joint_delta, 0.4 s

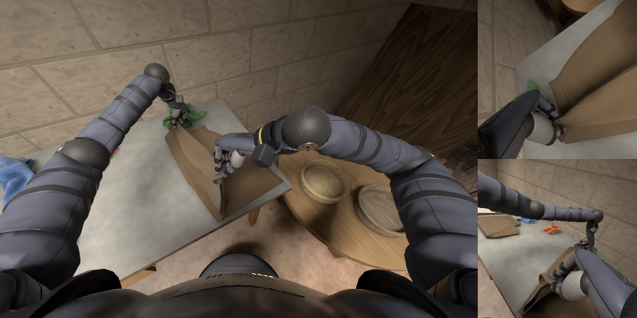R joints 68 34 -62 135 68 -68 51, 344 42 1025, -18 33 -93, 63 76 15, 0, tips 12 38 125, 21 51 126, 4 53 127, -12 47 121, -28 49 109. L joints 69 28 -54 61 56 -89 -21, 661 266 901, -21 40 -89, -70 58 43, 1, tips 15 -34 125, 21 -50 126, 6 -51 125, -13 -47 122, -28 -88 110. Torso joints 660. Base. Head 0 53. Camera 125 0 1363, 61 0 -80, 0 -100 0

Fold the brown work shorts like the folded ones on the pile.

R415604516498496569477500t507535482i497480491m501488494r500501500l500501500 L509464481453479505496499t504465484i498521490m500508496r500500500l500499500 B500500500 E499500
